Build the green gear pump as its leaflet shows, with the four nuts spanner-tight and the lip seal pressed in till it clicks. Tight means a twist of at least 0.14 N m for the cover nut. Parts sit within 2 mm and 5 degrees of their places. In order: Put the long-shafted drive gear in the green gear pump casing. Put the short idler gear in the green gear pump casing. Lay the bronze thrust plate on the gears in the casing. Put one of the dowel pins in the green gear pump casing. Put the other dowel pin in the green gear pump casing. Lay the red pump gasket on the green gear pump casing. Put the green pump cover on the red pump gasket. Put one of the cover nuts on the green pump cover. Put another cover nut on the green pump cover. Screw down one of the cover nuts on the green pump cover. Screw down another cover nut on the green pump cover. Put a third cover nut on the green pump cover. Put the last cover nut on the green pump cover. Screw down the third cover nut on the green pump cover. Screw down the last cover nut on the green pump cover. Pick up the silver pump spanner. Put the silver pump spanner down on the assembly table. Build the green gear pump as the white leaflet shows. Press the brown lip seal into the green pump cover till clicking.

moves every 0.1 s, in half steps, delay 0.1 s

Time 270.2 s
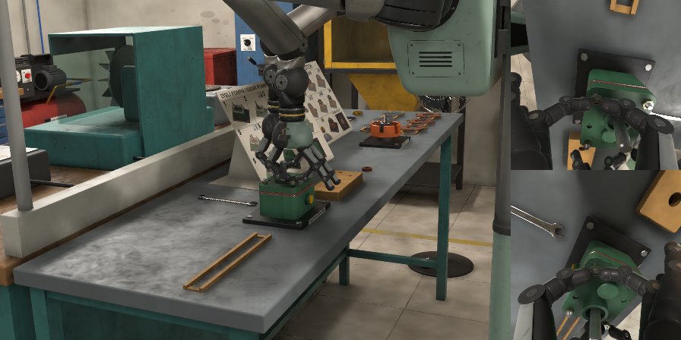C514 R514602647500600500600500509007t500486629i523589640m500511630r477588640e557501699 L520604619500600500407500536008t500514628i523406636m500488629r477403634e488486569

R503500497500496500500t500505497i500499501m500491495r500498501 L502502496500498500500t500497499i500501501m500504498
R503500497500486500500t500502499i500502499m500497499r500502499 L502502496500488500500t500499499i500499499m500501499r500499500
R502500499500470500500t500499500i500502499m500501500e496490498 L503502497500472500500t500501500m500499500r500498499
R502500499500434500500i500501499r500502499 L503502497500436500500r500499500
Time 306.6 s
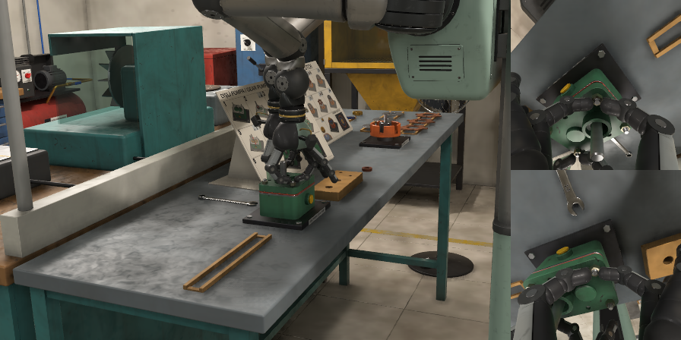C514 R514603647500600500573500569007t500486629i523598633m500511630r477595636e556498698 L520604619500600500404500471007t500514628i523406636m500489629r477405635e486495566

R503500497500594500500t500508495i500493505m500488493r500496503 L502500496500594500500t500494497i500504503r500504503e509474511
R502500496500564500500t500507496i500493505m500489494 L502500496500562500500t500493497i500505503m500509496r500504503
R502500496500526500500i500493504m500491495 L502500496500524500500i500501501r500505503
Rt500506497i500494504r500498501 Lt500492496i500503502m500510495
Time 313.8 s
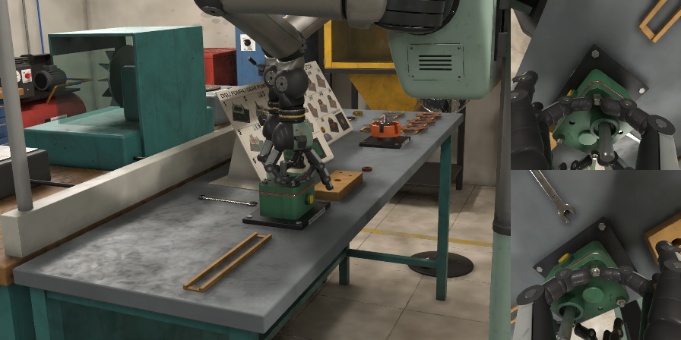C514 R514603647500600500581500559010t500485629i523582644m500512630r477585642e557500699 L520604619500600500401500484010t500515629i523420644m500488630r477419645e486494566

Ri500507496r500505497 Li500497498r500498498
Ri500513492r500511493 L502498499i500487493r500490494
Ri500516489r500512491 Lt500499500i500485491r500488492
R502498499500478500500t500504500i500515489m500497500r500513490 L500498500500478500500t500496500i500481487m500502500r500481486e499502498
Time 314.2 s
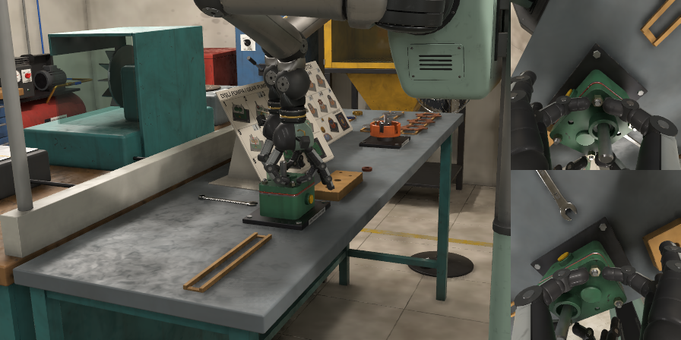C514 R514603648500600500579500561015t500483629i523588640m500515630r477590639e557500699 L520605619500600500402500482014t500518629i523416642m500485630r477417643e486494566

R502498499500432500500t500502500m500498500e494482492 L500498500500432500500t500498500m500501500r500486489
R502498496500414500500t500506497i500501499m500491495r500501499 L502498499502414499500t500494497i500496497m500509496r500494496
R502498496500434500500t500499500i500501499m500498500r500501499 L503500497502436499500t500497498i500503502m500505497r500502502
R502500499500486500500t500502499m500497499r500500499 L503500497500486500500t500496498i500504503m500505498r500505504
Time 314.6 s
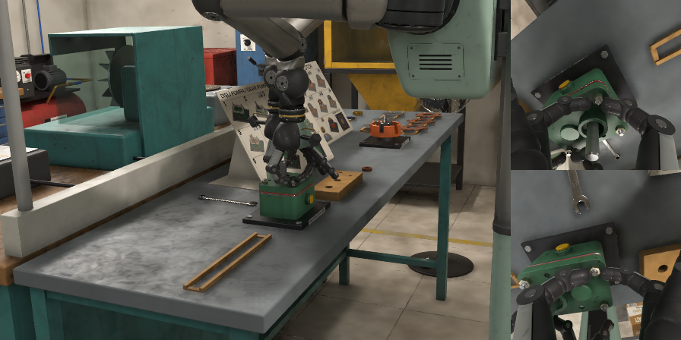C514 R514603648500600500549500587009t500485628i523601631m500511629r477601630e556497698 L520604619500600500417500445010t500515629i523399631m500488629r477399630e486497565

R502498499500546500500t500507496i500497502m500489494r500497503 L503500497498544501500t500496498i500504503
R503498497500584500500t500512493i500494505m500482488r500494505 L503500497500584500500t500495498i500504503m500505498r500505503e505476506
R503498497500598500500i500494505r500494505 L502500496500598500500i500505504m500506498r500504503
R503498497501598502500t500512494i500494505m500483490r500494505e501514502 L502498496498596501500t500494498i500505503m500508497r500504503
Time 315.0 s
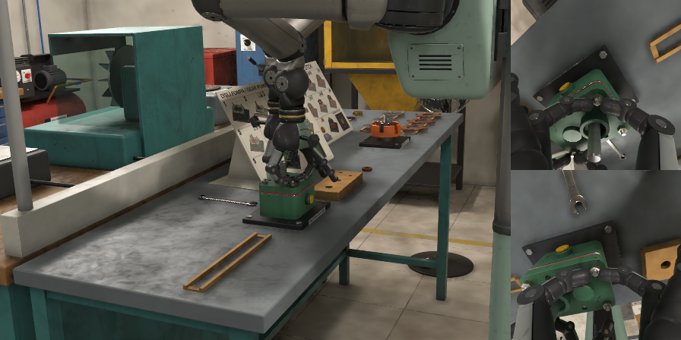C514 R514603647500600500567500574007t500486628i523598633m500511629r477599633e556499699 L520605619500600500406500465007t500515628i523404635m500489629r477405635e486495566

R502498496501598502500t500511494i500493505m500484490r500493505 L502500496498596501500t500494497i500504503m500509496r500503503
R502500496500580500500t500509495i500493505m500486492r500493505 L502500496500578500500t500493497i500504502m500510495r500504503
R503500497500542500500t500508496i500494504m500488493 L500500497500540500500t500492496i500504502m500511494
Rt500506496i500494503m500489494r500495503 Li500505503m500512493r500502501
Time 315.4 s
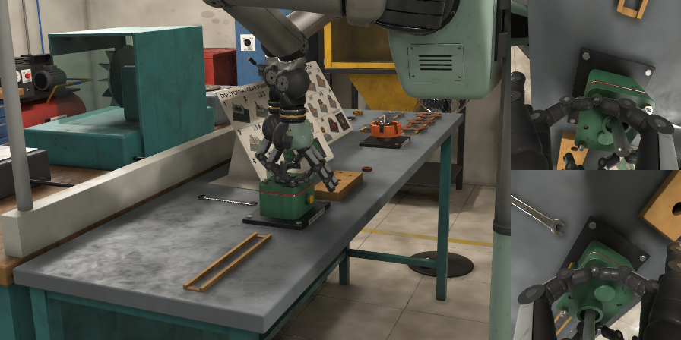C514 R514603647500600500599500514007t500486629i523591639m500511630r477590639e557502699 L520604619500600500405500531007t500514629i523410638m500489630r477409638e487490567

Ri500496502m500491495 L500500497500502500500t500491496i500505503m500513493r500503502
Rt500505497i500496502m500492496 L500500497500500500500t500492496i500506503m500512493r500504503
Ri500495502r500497502 Li500506503m500511494r500505503
R500500497500494500500t500503499i500498501m500496498r500499501 L500502497500492500500t500496498i500502501m500507497r500502501
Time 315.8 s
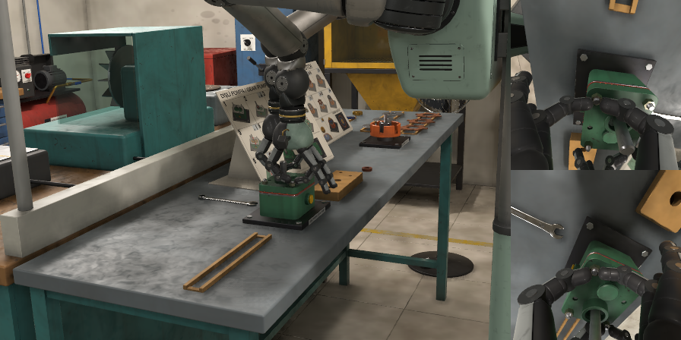C514 R514603647500600500600500509007t500486629i523585642m500511630r477586642e557502699 L520604619500600500407500537007t500514629i523416642m500489630r477413641e487490567

R500500497500482500500t500501500i500502499m500499500r500501500 L500502497500482500500t500499500i500497499m500501500r500498498
R502500499500456500500t500499500m500501500 L500502497500458500500t500501500i500496498m500499500
R502500499500418500500 L502502499500418500500r500497498e496520495
R502500499502414499500t500498500m500502500r500502498 L502500499500414500500t500502500m500498500
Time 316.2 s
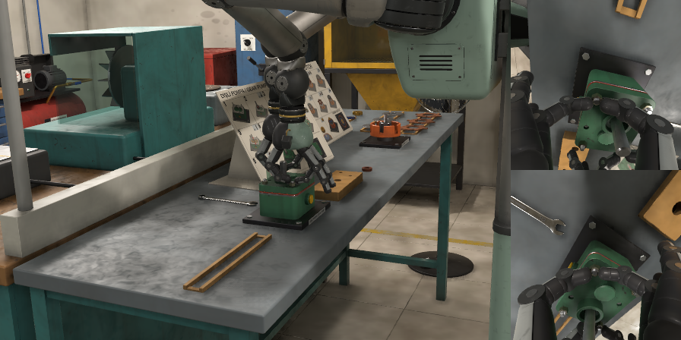C514 R514603647500600500598500520007t500486629i523583643m500511630r477586642e557502699 L520604619500600500404500527007t500514629i523416642m500489630r477414641e487491567

R502498499502452499500t500498500r500503498 L502498499501450502500t500502500
Rt500497500m500503500 Lt500503500m500498500
Rt500498500i500506496r500505497 Lt500502500
Rt500499500i500512492r500509493 Li500492495m500498500r500493496
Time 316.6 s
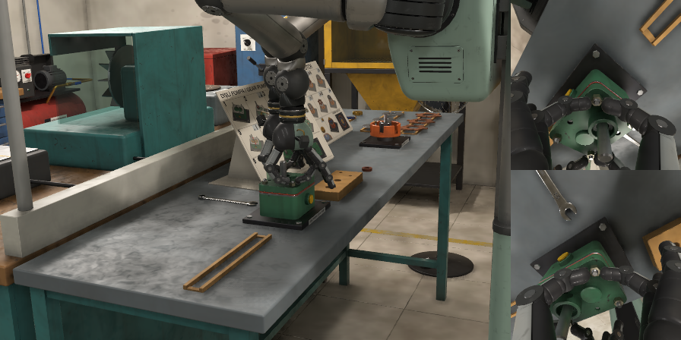C514 R514603647500600501579500561011t500484629i523585642m500513630r477586642e557500699 L520604619500600500402500482011t500516629i523415641m500487630r477412640e487494566

R502498499500478500500t500505500i500517488m500497500r500515488 L502500499502478499500t500495500i500483488m500503501r500485489
R500498497499432498500t500504498i500512491m500495498r500512491 L502500499502432499500t500496498i500485490m500505498r500489491
R500498497499414498500t500501500i500507494m500500501r500508493 L502498499502414499500t500499500i500490492m500500501r500493494
R502498499500434500500m500498501 L502498499500434500500m500501500
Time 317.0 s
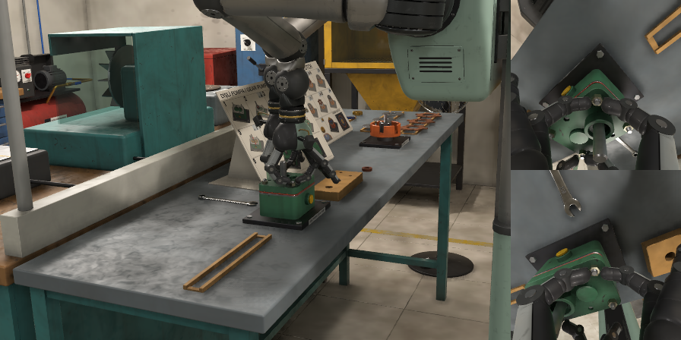C514 R514603647500600500563500577010t500485629i523601631m500512630r477600632e556499698 L520605619500600500408500460010t500515629i523401632m500488630r477401632e486496565

R502498499500484500500t500504498i500501499m500494497r500500499 L503500497500484500500t500497499i500501501m500505498r500501500
R502498499500546500500t500509495i500498501m500486491r500499501 L504500499500544500500i500504503r500503502e503484503
R503500497498586501500t500512493i500495504m500482488r500497503e505514506 L503500497500584500500i500505504r500504504
R503498497500596503500t500511494i500494505m500484490r500495504 L503498497498596501500i500505504r500503503
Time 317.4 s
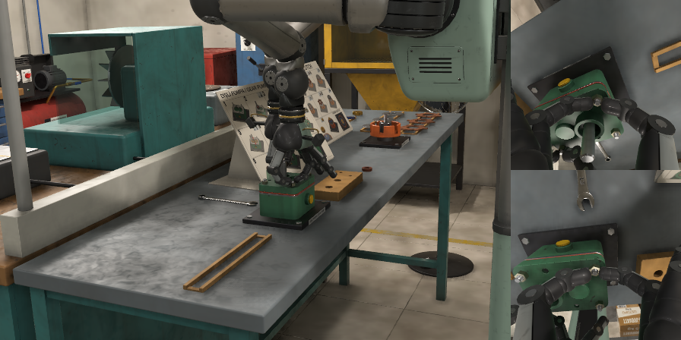C514 R514603647501600500546500589008t500485628i523599632m500511630r477598633e556499698 L520605619500600500419500442008t500515629i523398630m500489630r477400631e486497565

R502498499501598502500t500510494i500496503m500485491r500494504 L500500497498598501500t500496498r500504503
R502498499500600500500t500508495i500497502m500487492r500495504 L500500497500598500500i500503503m500505498
R502498499500578500500t500507496i500497502m500489494r500496503e498506501 L500500497500576500500t500495498i500504503m500506497r500503502
R502500499500540500500m500491495r500495503 L500500497500540500500m500507497r500504503
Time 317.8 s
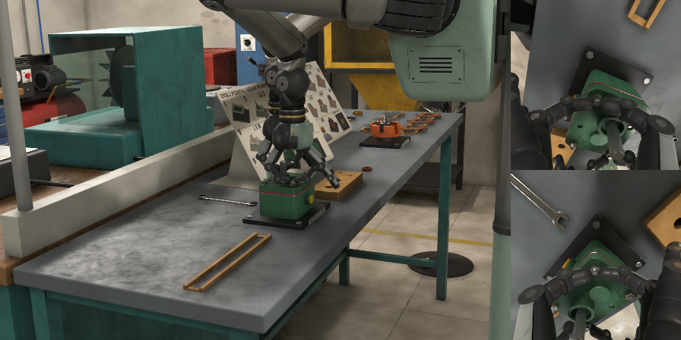C514 R514603647500600500596500527007t500486629i523591639m500511630r477591638e558502700 L520604618500600500402500519008t500515628i523404635m500489630r477405635e487491567

R502500499500510500500t500506497i500497502m500492496r500497502 Lt500494497i500502501m500508496r500505504
Rt500505497m500493496 Li500503502m500509495r500506504
Rr500498501 Lt500493497i500505503m500510495r500505503
R502500499500494500500t500502498m500496498r500498501 L502500499500494500500t500496498i500503502m500506497r500501501
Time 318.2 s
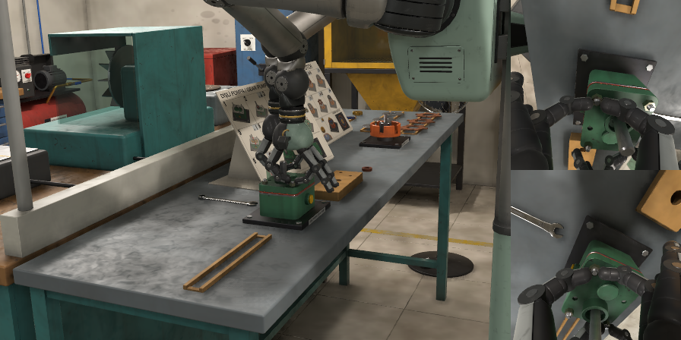C514 R514603647500600500600500509007t500486629i523588641m500511630r477588641e557502700 L520604618500600500407500536008t500515629i523408637m500489630r477409638e487490567

R502500499500482500500t500501500i500501499m500499500r500500499 L502500499500484500500t500499500i500498499m500501500r500497498
R502500499500456500500t500499500m500501500r500502499 L502500499500458500500t500501500m500499500
R502498499502418499500e491480495 L502500499500420500500e494520492
R502498499502416499500t500498500m500502500 L502500499500416500500t500502500m500498500
